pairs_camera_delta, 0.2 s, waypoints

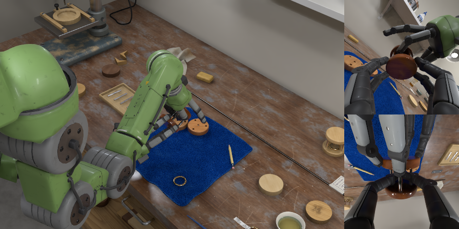R 24 -11 1399, 17 42 89, -74 -54 39, 0, tips 18 -9 146, 18 7 144, -18 74 147, -18 -74 147. L -13 28 1386, 79 -56 25, 23 -9 -97, 53, tips 19 34 146, 18 -35 146, -18 -36 146, -18 35 146. Camera 1040, 0 -77 -64

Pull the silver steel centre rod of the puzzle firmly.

R: position x=+1 y=+0 z=+0 thumb thumb_x=+0 thumb_y=+19 thumb_z=-11 index index_x=+0 index_y=-16 index_z=-8 middle middle_x=+0 middle_y=+0 middle_z=+0 ring ring_x=+0 ring_y=+0 ring_z=+0 | L: position x=+0 y=+0 z=+1 rotation rx=+0.0 ry=+0.0 rz=-0.1 grip=-15 thumb thumb_x=-1 thumb_y=-32 thumb_z=-11 index index_x=+2 index_y=+48 index_z=-21 middle middle_x=+2 middle_y=+48 middle_z=-21 ring ring_x=+2 ring_y=-47 ring_z=-20
